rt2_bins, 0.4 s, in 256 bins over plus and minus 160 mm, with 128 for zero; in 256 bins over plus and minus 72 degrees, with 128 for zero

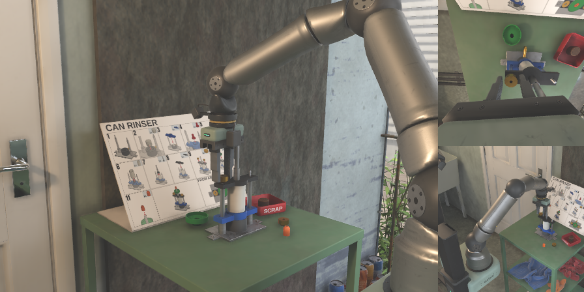R 571 -26 156, 0 0 -100, 13 -99 0, 36. Camera -201 701 450, 72 -67 -20, -68 -73 1

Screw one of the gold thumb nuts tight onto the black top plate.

0 128 128 128 128 128 129 255
